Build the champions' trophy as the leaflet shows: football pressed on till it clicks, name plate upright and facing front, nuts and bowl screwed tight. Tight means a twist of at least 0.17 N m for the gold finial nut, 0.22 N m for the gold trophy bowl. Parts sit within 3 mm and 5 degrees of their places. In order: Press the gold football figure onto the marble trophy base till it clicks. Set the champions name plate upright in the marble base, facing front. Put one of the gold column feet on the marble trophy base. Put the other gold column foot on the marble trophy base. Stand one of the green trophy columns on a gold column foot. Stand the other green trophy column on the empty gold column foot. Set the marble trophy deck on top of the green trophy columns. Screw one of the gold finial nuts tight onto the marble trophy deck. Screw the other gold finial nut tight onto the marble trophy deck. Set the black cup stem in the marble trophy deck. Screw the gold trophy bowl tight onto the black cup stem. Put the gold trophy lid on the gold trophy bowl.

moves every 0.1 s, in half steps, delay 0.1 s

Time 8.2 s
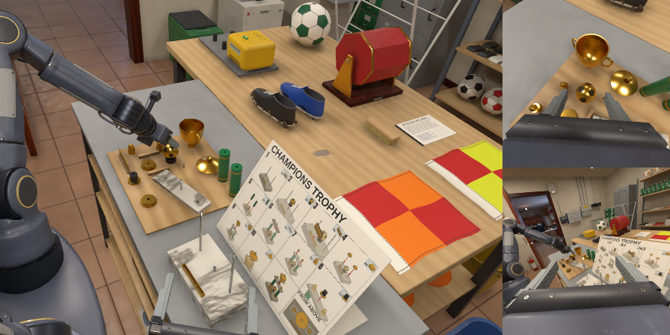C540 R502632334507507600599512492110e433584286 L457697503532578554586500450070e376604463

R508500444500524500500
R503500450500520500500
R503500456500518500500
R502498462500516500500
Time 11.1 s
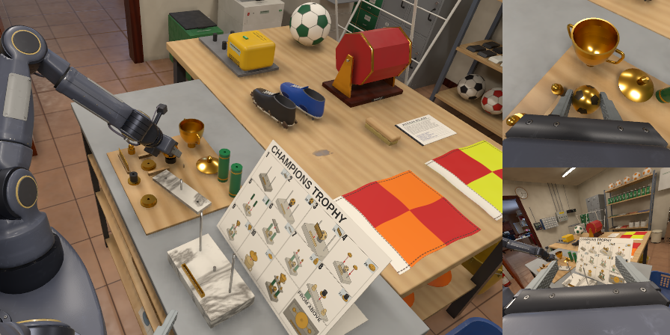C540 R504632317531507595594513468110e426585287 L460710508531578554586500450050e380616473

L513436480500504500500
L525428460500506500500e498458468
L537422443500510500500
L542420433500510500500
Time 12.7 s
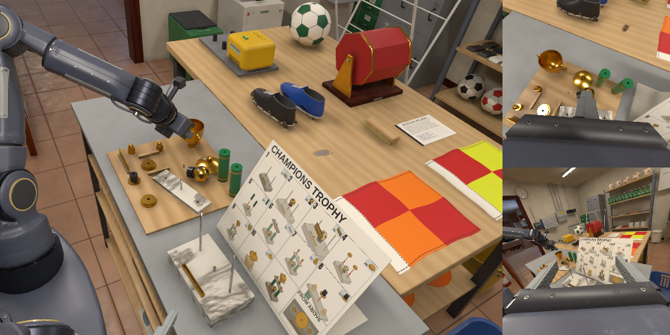C540 R504632317531507595594513468110e426585287 L477672480539578549578500437000e382597456

L515538502479550522540
L519548503477566531540e510576576
L519552503479574537540
L518556506482580542540
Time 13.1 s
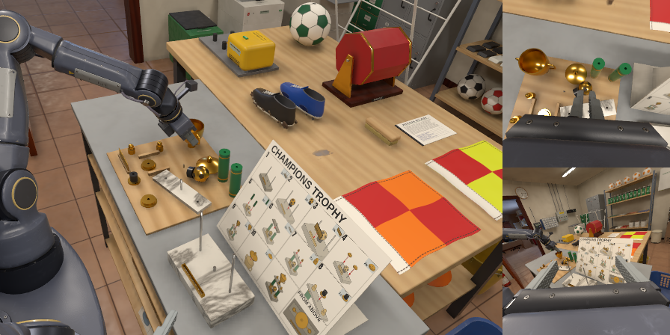C540 R504632317531507595594513468110e426585287 L480679480539588527555501416017e382606465

L517556508487580545530
L515556509494580547500
L513554511500578546500
L509546512506568540500
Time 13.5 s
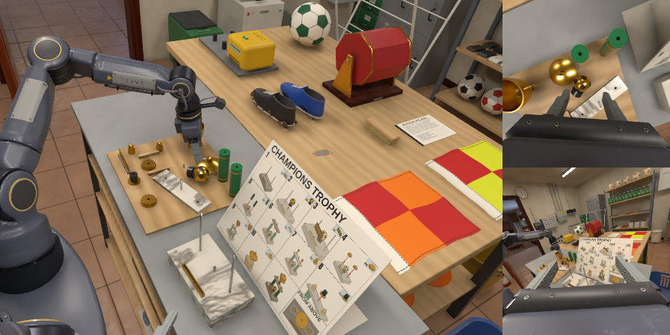C540 R504632317531507595594513468110e425585287 L484691482515599500500500400062e397625478

L505532511508552529500
L502514506506528515500
hold
L498498501
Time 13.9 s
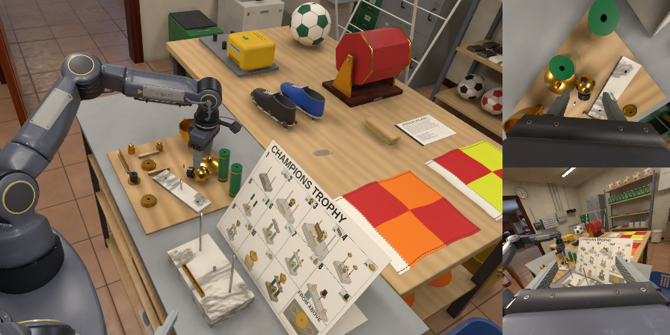C540 R504632317531507595594513468110e425585287 L486698484494600502463499407062e412632478

L498498501500500500500
hold
hold
L498522501
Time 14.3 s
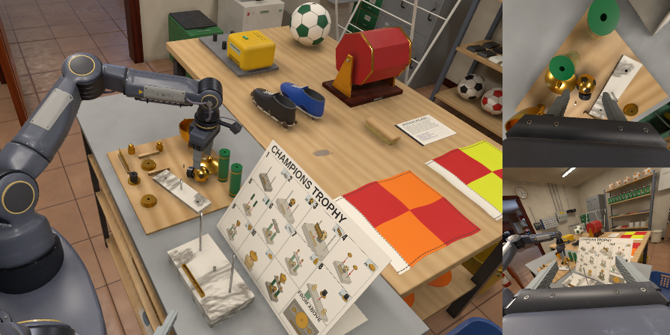C540 R504632317531507595594513468110e425585287 L486698485493600502463500407062e412632477

L498544501500498500500
L498554501500496500500
L498548501
L496542501
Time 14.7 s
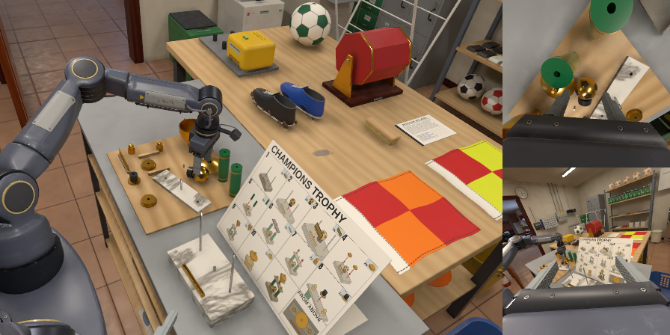C540 R504632317531507595594513468110e425585287 L486706485493600502464499407062e413635479

L498536499
L499520498
hold
hold
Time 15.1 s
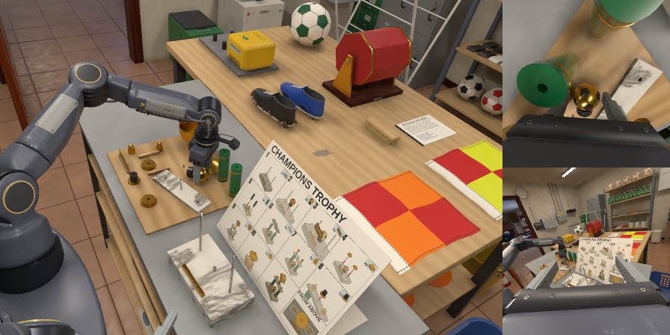C540 R504632317531507595594513468110e425585287 L486713485493600502464500407062e413638480

L498498501500500500460
L498498501500500500460
L498500499500500500460
hold
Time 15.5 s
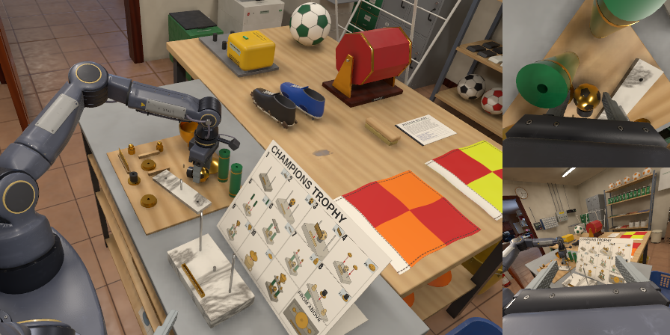C540 R504632317531507595594513468110e425585287 L486713485493600502464500407060e413638480

L498500501500500500460
L498500501500500500490
L498498501500500500490
L498498499502500499490
hold
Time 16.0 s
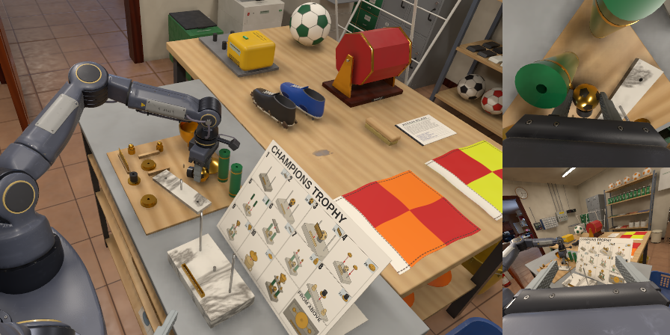C540 R504632317531507595594513468110e425585287 L486713485493600502464499407050e413638480

hold
hold
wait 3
L500480500e498500501
L499460498499498498500
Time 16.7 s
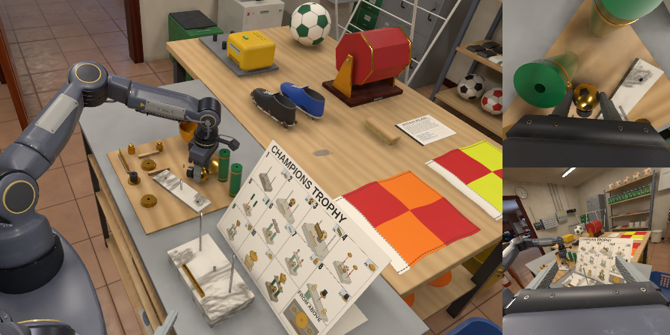C540 R504632317531507595594513468110e425585287 L486713485493600503464500407050e413638480

L501446496495486489500
L504448491494472477500
L510464489492452463500
L515486486495438450500
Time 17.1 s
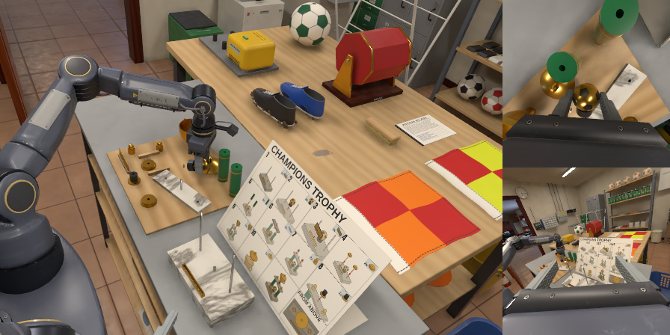C540 R504632317531507595594513468110e425585287 L487703484505600500478501403050e408634480

L515498488500432444500
L514496490505432443500
L511496493510440452500
L509496494513452461500
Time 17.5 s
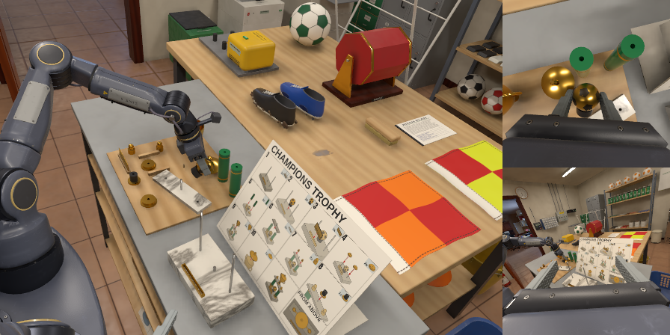C540 R504632317531507595594513468110e425585287 L490703482540591512526501403050e393627480

L507496496512458468500e511450470
L503496497515458469500e521462476
L501496498518458473500
L502496499519458472500
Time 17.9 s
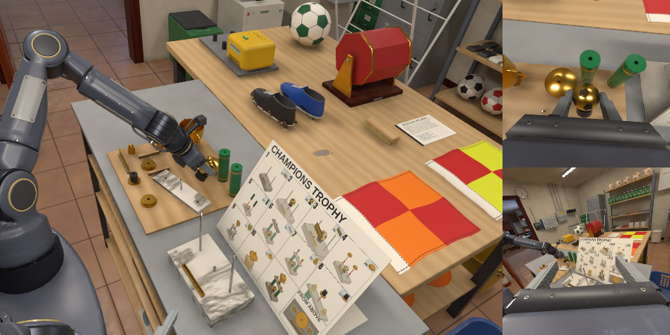C540 R504632317531507595594513468110e425585287 L491702481552578535554501416050e393617474

L501494502525454471500
L500492500535442468500
L498492499543432466500
L495496497550430470500
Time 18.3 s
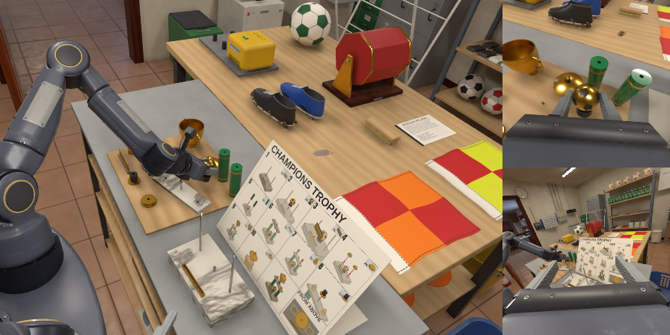C540 R504632317531507595594513468110e426585287 L491702482547556568582501442050e404624476

L491506496546440477500
L492522494532458487500
L493528498517478495500
L494518500
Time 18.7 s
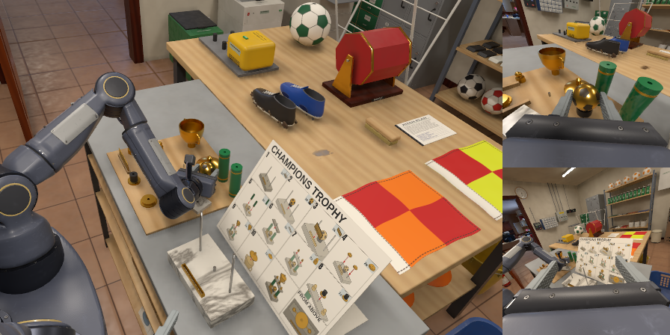C540 R504632317531507595594513468110e425585287 L490704481524529593597500475050e430640472

hold
hold
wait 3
L499498502
hold
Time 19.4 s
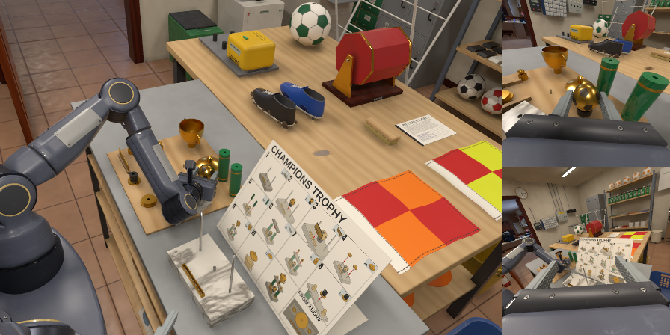C540 R504632317531507595594513468110e425585287 L490706481523528593597500476050e433643471

hold
hold
L498504501
L498510501
L498514499
